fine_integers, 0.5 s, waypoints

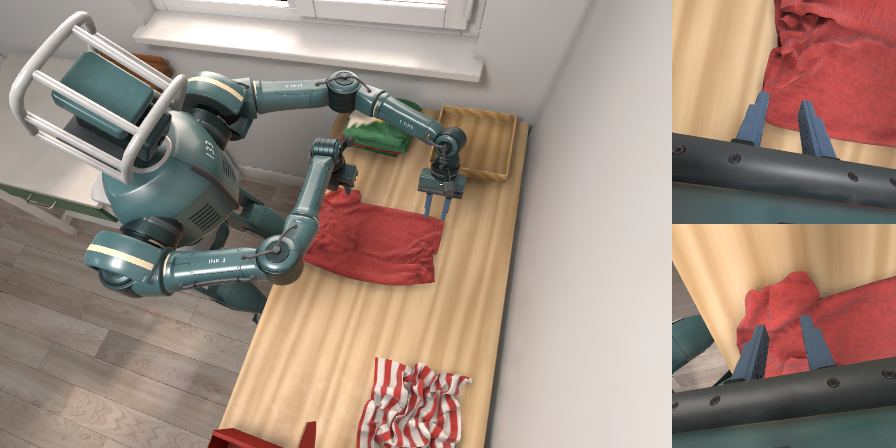R 339 199 82, 1 8 -100, 100 -1 1, 35. L 614 176 86, 0 -49 -87, -100 1 -1, 32. Base. Camera 627 -311 1045, -25 37 -89, 94 29 -14
33882,19903,8204,-21969,-21694,-994,3463,61397,17621,8597,19254,-19482,5110,3248,0,0,0

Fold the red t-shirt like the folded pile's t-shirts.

37095,10285,5391,-25421,-17143,-1822,3463,60838,3583,5486,20410,-20696,3288,3248,-8,-4,2
